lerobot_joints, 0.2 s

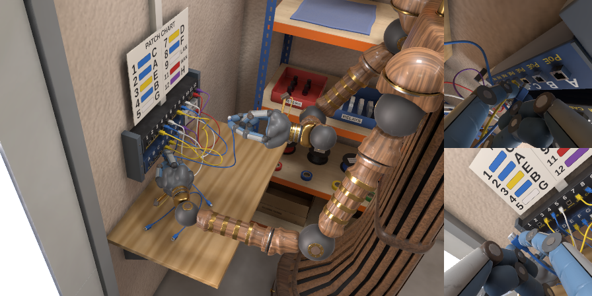R joints -8 31 -75 120 -57 -98 -123, 537 219 449, 100 8 -3, -3 0 -100, 0, tips 0 21 146, 14 1 181, 0 -24 105, -14 1 181. L joints 69 25 -69 82 -67 53 1, 782 225 214, 62 -78 1, 78 62 0, 0, tips 0 -21 146, 13 1 182, 0 25 105, -13 3 181. Torso joints 483. Base. Camera 266 1226 1254, 22 -72 -66, -94 -34 5
{"right_j1.pos": -8.2, "right_j2.pos": 30.8, "right_j3.pos": -75.2, "right_j4.pos": 120.5, "right_j5.pos": -56.8, "right_j6.pos": -97.8, "right_j7.pos": -123.3, "right_grip.pos": 0, "right_thumb_x.pos": 0.0, "right_thumb_y.pos": 21.2, "right_thumb_z.pos": 146.4, "right_index_x.pos": 14.4, "right_index_y.pos": 0.7, "right_index_z.pos": 181.2, "right_middle_x.pos": 0.1, "right_middle_y.pos": -24.1, "right_middle_z.pos": 104.7, "right_ring_x.pos": -13.6, "right_ring_y.pos": 1.1, "right_ring_z.pos": 181.0, "left_j1.pos": 69.0, "left_j2.pos": 25.5, "left_j3.pos": -69.3, "left_j4.pos": 82.0, "left_j5.pos": -66.9, "left_j6.pos": 52.6, "left_j7.pos": 1.1, "left_grip.pos": 0, "left_thumb_x.pos": 0.0, "left_thumb_y.pos": -21.0, "left_thumb_z.pos": 145.7, "left_index_x.pos": 13.1, "left_index_y.pos": 1.1, "left_index_z.pos": 181.6, "left_middle_x.pos": 0.0, "left_middle_y.pos": 24.6, "left_middle_z.pos": 104.6, "left_ring_x.pos": -13.0, "left_ring_y.pos": 3.5, "left_ring_z.pos": 181.2, "t1.pos": 483.0, "forward.pos": 0.0, "left.pos": 0.0, "turn_left.pos": 0.0}

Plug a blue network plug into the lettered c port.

{"right_j1.pos": -8.3, "right_j2.pos": 30.8, "right_j3.pos": -75.2, "right_j4.pos": 120.4, "right_j5.pos": -56.7, "right_j6.pos": -97.8, "right_j7.pos": -123.3, "right_grip.pos": 0, "right_thumb_x.pos": 0.0, "right_thumb_y.pos": 25.7, "right_thumb_z.pos": 140.8, "right_index_x.pos": 2.7, "right_index_y.pos": 0.3, "right_index_z.pos": 175.1, "right_middle_x.pos": 0.1, "right_middle_y.pos": -25.7, "right_middle_z.pos": 111.4, "right_ring_x.pos": -0.3, "right_ring_y.pos": 1.1, "right_ring_z.pos": 174.1, "left_j1.pos": 70.2, "left_j2.pos": 23.8, "left_j3.pos": -70.0, "left_j4.pos": 83.7, "left_j5.pos": -68.5, "left_j6.pos": 50.8, "left_j7.pos": 1.3, "left_grip.pos": 0, "left_thumb_x.pos": 0.0, "left_thumb_y.pos": -26.2, "left_thumb_z.pos": 139.8, "left_index_x.pos": -1.5, "left_index_y.pos": 0.8, "left_index_z.pos": 173.9, "left_middle_x.pos": 0.0, "left_middle_y.pos": 25.3, "left_middle_z.pos": 110.6, "left_ring_x.pos": -0.7, "left_ring_y.pos": 3.2, "left_ring_z.pos": 174.6, "t1.pos": 483.1, "forward.pos": 0.2, "left.pos": -0.1, "turn_left.pos": 0.0}
